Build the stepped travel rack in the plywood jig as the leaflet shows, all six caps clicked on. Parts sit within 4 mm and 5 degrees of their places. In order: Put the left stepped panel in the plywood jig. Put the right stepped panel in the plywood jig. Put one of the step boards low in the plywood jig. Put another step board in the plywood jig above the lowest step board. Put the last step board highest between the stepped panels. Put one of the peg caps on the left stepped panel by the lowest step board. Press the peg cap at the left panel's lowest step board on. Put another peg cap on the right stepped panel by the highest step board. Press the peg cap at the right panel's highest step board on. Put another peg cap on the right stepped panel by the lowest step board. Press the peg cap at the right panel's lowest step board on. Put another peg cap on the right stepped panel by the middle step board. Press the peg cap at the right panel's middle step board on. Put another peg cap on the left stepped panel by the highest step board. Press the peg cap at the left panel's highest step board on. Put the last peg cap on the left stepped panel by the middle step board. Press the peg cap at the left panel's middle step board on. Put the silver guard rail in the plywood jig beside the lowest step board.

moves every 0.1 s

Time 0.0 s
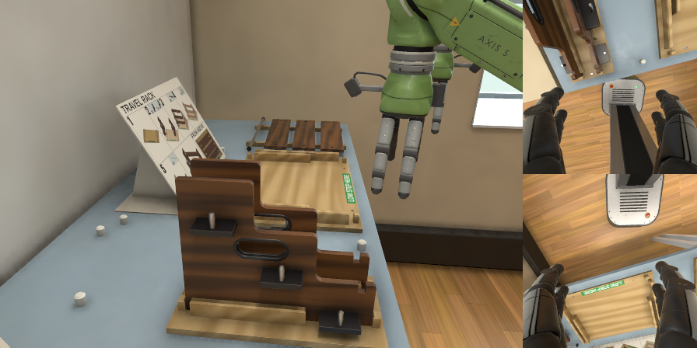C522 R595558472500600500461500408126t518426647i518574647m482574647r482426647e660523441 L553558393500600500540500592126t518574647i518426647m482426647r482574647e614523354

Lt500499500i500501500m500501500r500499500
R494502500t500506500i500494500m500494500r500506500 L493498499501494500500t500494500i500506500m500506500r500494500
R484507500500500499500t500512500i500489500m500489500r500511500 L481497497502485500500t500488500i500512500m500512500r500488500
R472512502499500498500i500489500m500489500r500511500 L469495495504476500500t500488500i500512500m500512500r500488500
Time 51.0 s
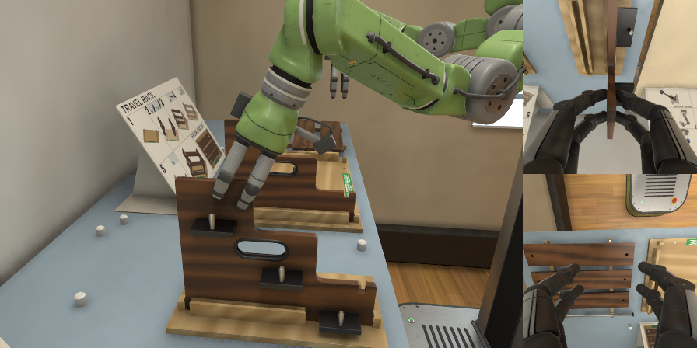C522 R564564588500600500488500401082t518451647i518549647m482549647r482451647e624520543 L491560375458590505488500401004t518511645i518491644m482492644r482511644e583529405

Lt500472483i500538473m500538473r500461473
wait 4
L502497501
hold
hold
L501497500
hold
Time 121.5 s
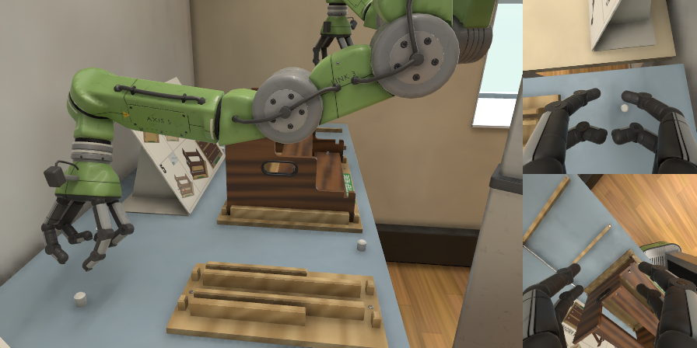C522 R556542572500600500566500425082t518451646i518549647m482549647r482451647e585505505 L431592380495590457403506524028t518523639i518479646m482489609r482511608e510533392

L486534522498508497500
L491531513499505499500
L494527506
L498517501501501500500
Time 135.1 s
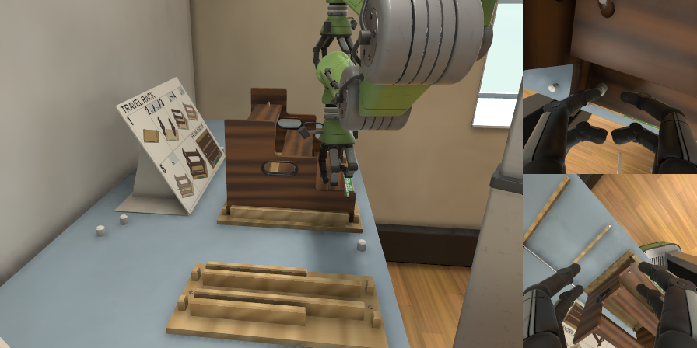C522 R556542572500600500566500425082t518451646i518549647m482549647r482451647e585504505 L544595464503598481485519597026t518521637i518479646m482489609r482511608e543532399

L500506499
L500506499
L500508498i500501501
L500509498i500501501
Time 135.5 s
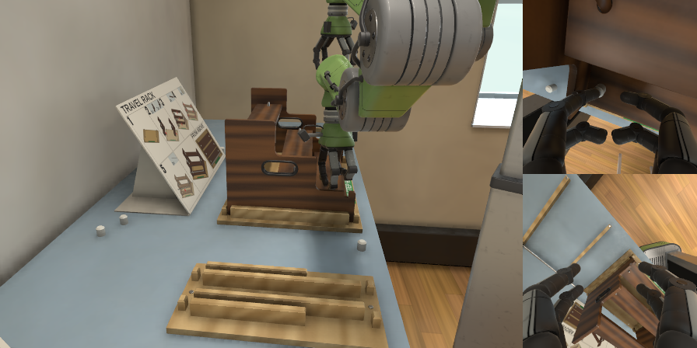C522 R556542572500600500566500425082t518451646i518549647m482549647r482451647e585504505 L544597465503598481485519597027t518521637i518477645m482489609r482511608e543533399

L500508498
hold
hold
L500494497
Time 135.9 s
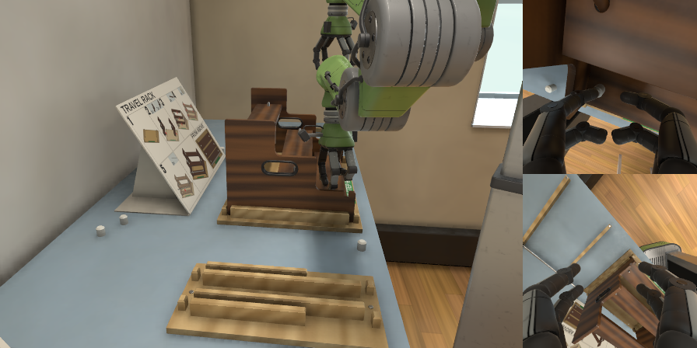C522 R556542572500600500566500425082t518451646i518549647m482549647r482451647e585504506 L544597465502598480485520597028t518521637i518477645m482489609r482511608e543532400

L501481495i500502501
L503471488503499499500
L506471476503499500500
L510479463502498501500
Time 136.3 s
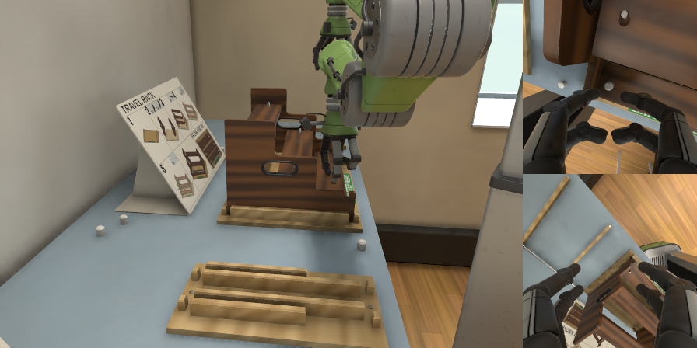C522 R556542573500600500566500425082t518451646i518549647m482549647r482451647e585504505 L545588460503599483484517597027t518521637i518478646m482489609r482511608e543529393

L513488453502498500500e499500454
L514499450502498500500
L514509451
L515518454501499500500
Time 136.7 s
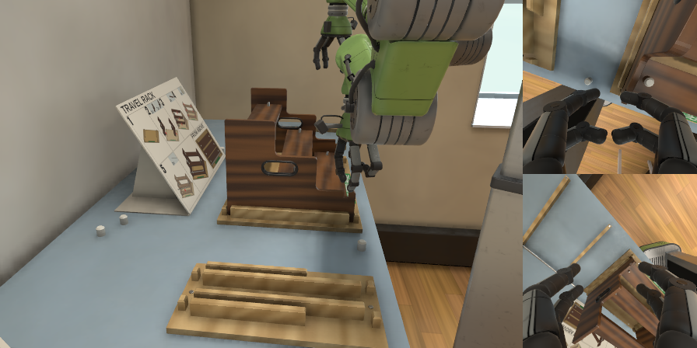C522 R556541572500600500566500425082t518451646i518549647m482549647r482451647e585504506 L551586441503599487482513597027t518521637i518478646m482489609r482511608e542530373

L515526458501499500500
L513529466501499500500
L510530476
L506529487
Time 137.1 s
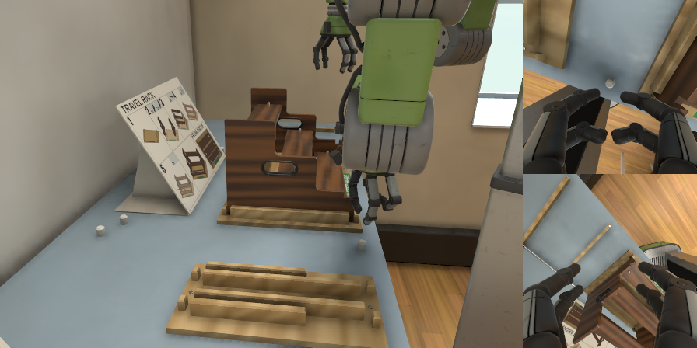C522 R556542572500600500566500425082t518451646i518549647m482549647r482451647e585504506 L556598427502599489481512597027t518521637i518478646m482489609r482511608e537534359

L502526496
L501515499
L501505500501499500500
hold
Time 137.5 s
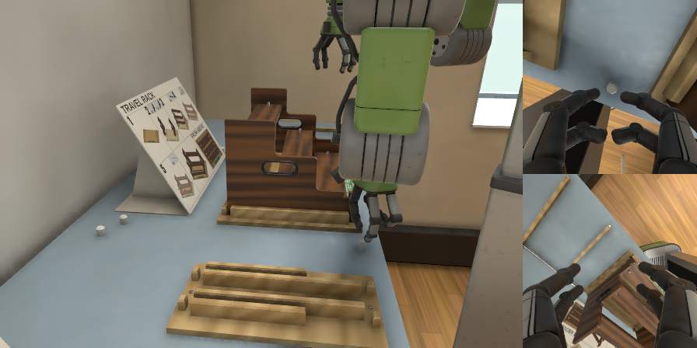C522 R556542572500600500566500425082t518451646i518549647m482549647r482451647e585504506 L557605426502599489480512597027t518521637i518478646m482489609r482511608e536536359

hold
L500506497497500499500
L500514496495501499500
L500517498496501499500
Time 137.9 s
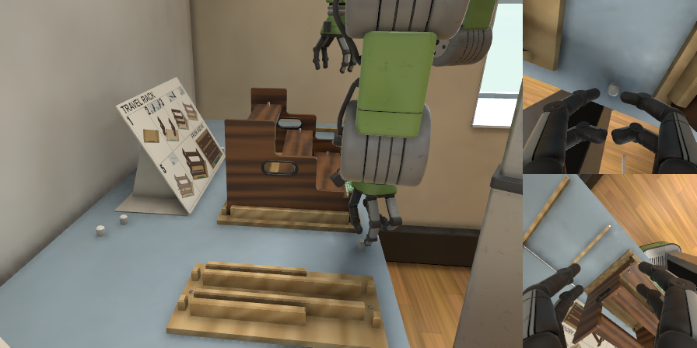C522 R556542572500600500566500425082t518451646i518549647m482549647r482451647e585504506 L557608426503599485480515597027t518521637i518478646m482489609r482511608e537537360

L501515499498500500500
L501509499
hold
L500500498
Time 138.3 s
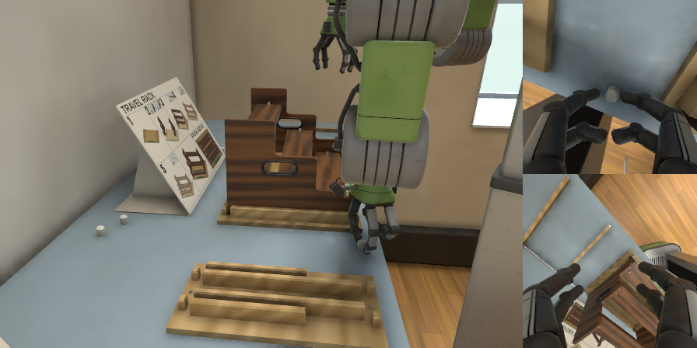C522 R556542572500600500566500425082t518451646i518549647m482549647r482451647e585504506 L557612426503599483480517597027t518521637i518478646m482489609r482511608e537539362

hold
L500500499i500503501
Li500508498
hold
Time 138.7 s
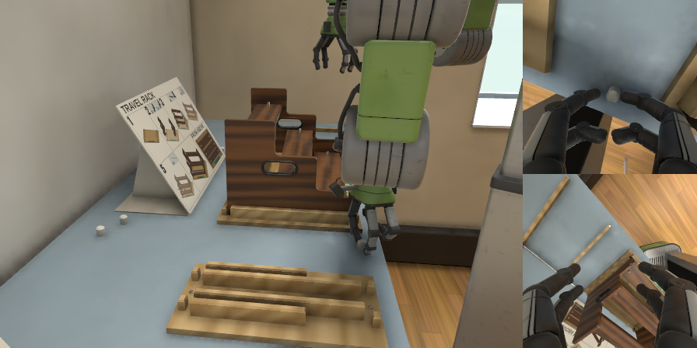C522 R556542572500600500566500425082t518451646i518549647m482549647r482451647e585504506 L557612425503599483480517597024t518521637i518480646m482489609r482511608e537539362

Li500508497
Li500508497
Li500508497
Li500508497
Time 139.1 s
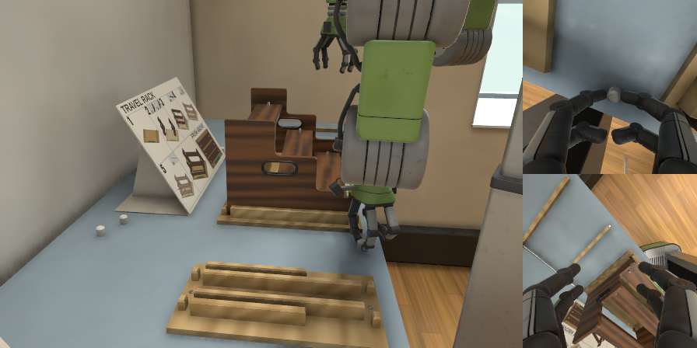C522 R556542572500600500566500425082t518451646i518549647m482549647r482451647e585504506 L557612425503599483480517597015t518521637i518490643m482489609r482511608e537539362

Li500507497
Lt500499499i500507497
Li500507497
hold
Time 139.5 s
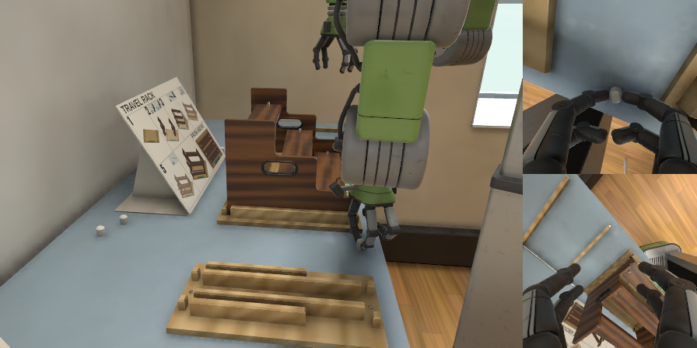C522 R556542572500600500566500425082t518451646i518549647m482549647r482451647e585504506 L557612425503599483480517597014t518523637i518492642m482489609r482511608e537539362

Lt500498498
Lt500496498
L500498499
L500485500e500499499
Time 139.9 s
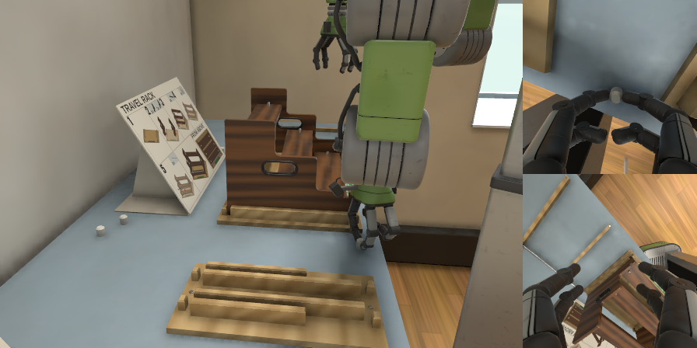C522 R556542572500600500566500425082t518451646i518549647m482549647r482451647e585504506 L557612425503599483481517597013t518522636i518493642m482489609r482511608e537539362

L499470502501502500500e500500499
Re500499500 L495462510503506501500e502503503
L490460519505511503500e504499509
L486459527506515504500e506495515
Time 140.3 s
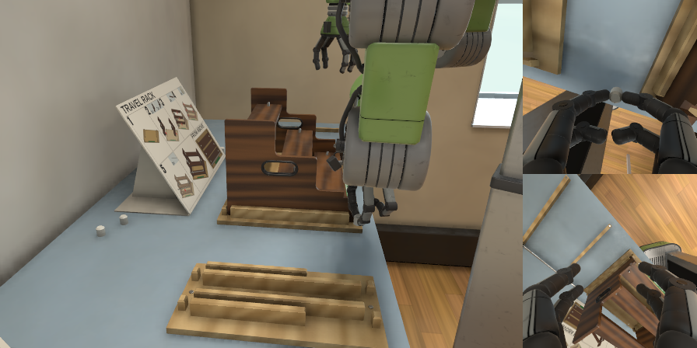C522 R556542572500600500566500425082t518451646i518549647m482549647r482451647e585504505 L554598430501599488488512599013t518522636i518493642m482489609r482511608e538539362

L484458531507517505500
L483459533508518505500
L482460533508519505500
L481460534508519505500
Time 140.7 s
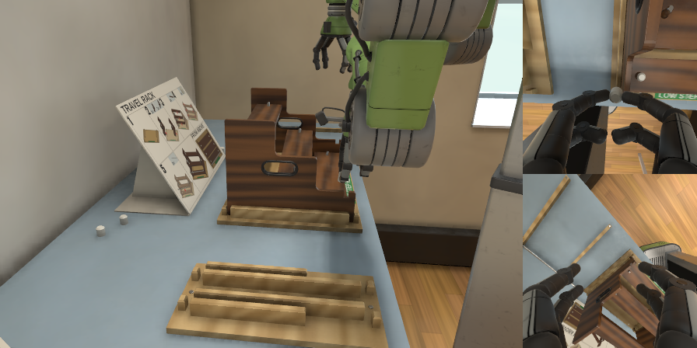C522 R556542572500600500566500425082t518451646i518549647m482549647r482451647e585504505 L547580444493600500514501599013t518522636i518493642m482489609r482511608e541534369

L481461535508519505500
L481463537507520505500
L481467539506521505500e504495532
L480471542504521505500e503498540
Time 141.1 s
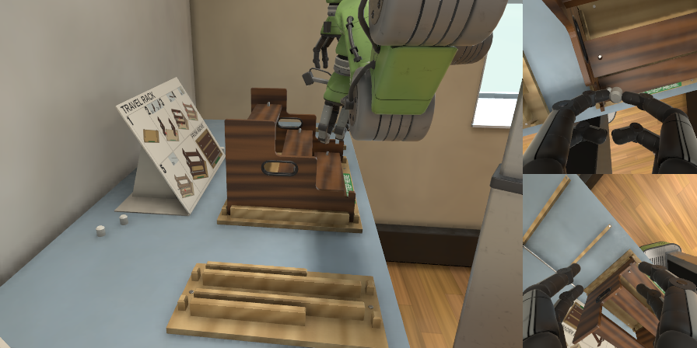C522 R556542572500600500566500425082t518451646i518549647m482549647r482451647e585504505 L538565460488599512542494591013t518522636i518493642m482489609r482511608e543530380

L479475545502522504500e501497545
L479479548500522504500e498493550
Re500501500 L479485549498522505500e496488551
L479492551495522505500
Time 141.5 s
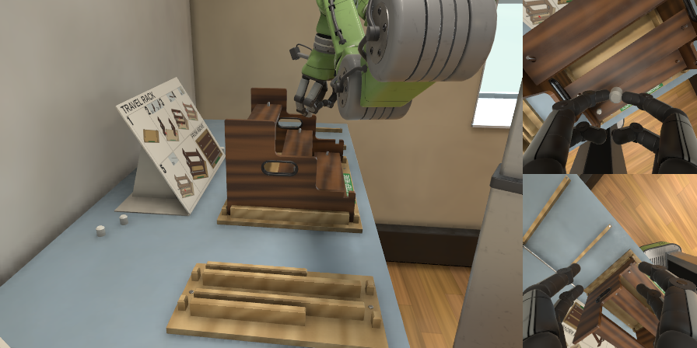C522 R556542572500600500566500425082t518451646i518549647m482549647r482451647e585504505 L529557480487598515568498573013t518522636i518493642m482489609r482511608e542526401

L480497552494523505500
L480498552494523505500
L480497552494522505500
L479496552494522504500
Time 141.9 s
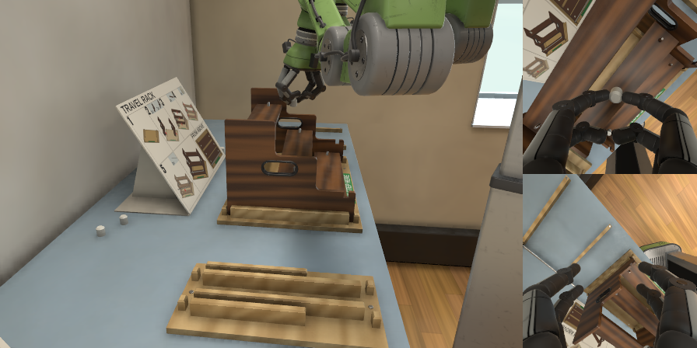C522 R556542573500600500566500425082t518451646i518549647m482549647r482451647e585504505 L520555503484598508588510547013t518522636i518493642m482489609r482511608e538517424

L479495551494523503500
L477492550495523502500
L477490549495523502500
L479489546496522501500
